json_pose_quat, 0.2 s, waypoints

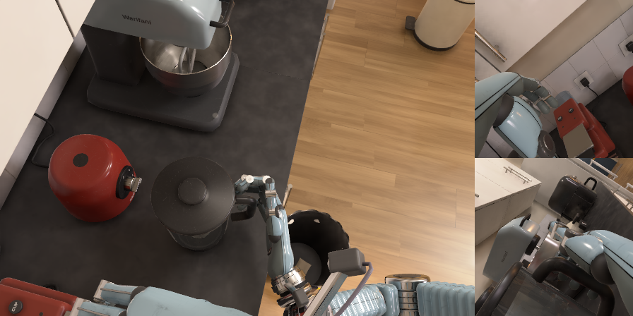R 587 -286 1063, 99 2 16, 2 -100 0, 0, tips 66 134 67, 24 124 113, 5 130 121, -14 121 115, -34 106 98. L 598 -38 1361, 0 0 -100, -100 0 0, 108, tips 16 -23 126, 25 -155 127, 6 -155 127, -11 -156 122, -28 -156 103. Camera 525 -14 1847, 9 -42 -90, -97 -25 2
{"right": {"position": [0.587, -0.286, 1.063], "rotation": [0.008, -0.649, -0.007, -0.761], "gripper": 0.000, "thumb": [0.066, 0.134, 0.067], "index": [0.024, 0.124, 0.113], "middle": [0.005, 0.130, 0.121], "ring": [-0.014, 0.121, 0.115], "little": [-0.034, 0.106, 0.098]}, "left": {"position": [0.598, -0.038, 1.361], "rotation": [0.000, 0.707, -0.707, 0.000], "gripper": 0.108, "thumb": [0.016, -0.023, 0.126], "index": [0.025, -0.155, 0.127], "middle": [0.006, -0.155, 0.127], "ring": [-0.011, -0.156, 0.122], "little": [-0.028, -0.156, 0.103]}}

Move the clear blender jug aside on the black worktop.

{"right": {"position": [0.587, -0.276, 1.063], "rotation": [0.009, -0.650, -0.007, -0.760], "thumb": [0.065, 0.134, 0.067], "index": [0.025, 0.124, 0.113], "middle": [0.005, 0.131, 0.121]}}
